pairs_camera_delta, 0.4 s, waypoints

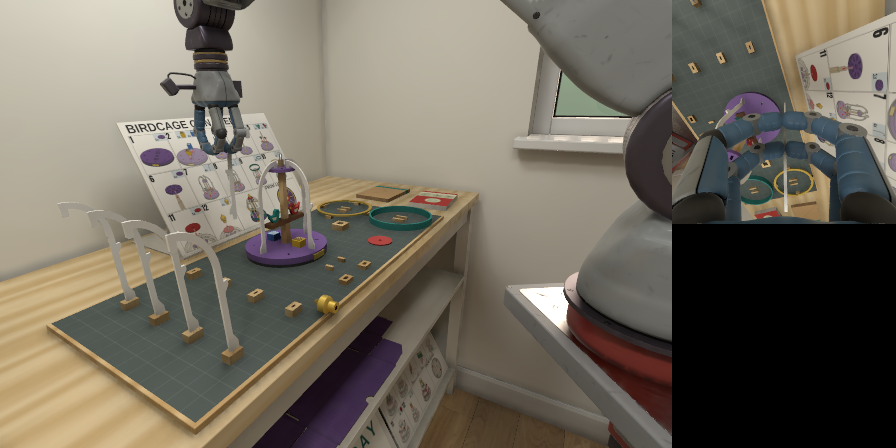R -221 -134 713, 2 95 32, -66 -23 71, 0, tips 18 -7 130, 18 6 130, -18 8 131, -18 -7 131. Base. Camera 1105, -2 -95 -33

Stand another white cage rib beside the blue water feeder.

position x=+33 y=+9 z=+21 rotation rx=+1.7 ry=+45.4 rz=+15.1 grip=+1 thumb thumb_x=+0 thumb_y=+2 thumb_z=-1 index index_x=+0 index_y=-2 index_z=-1 middle middle_x=+0 middle_y=-5 middle_z=-3 ring ring_x=+0 ring_y=+4 ring_z=-3 | base forward=+0 left=+0 turn_left=+0.0
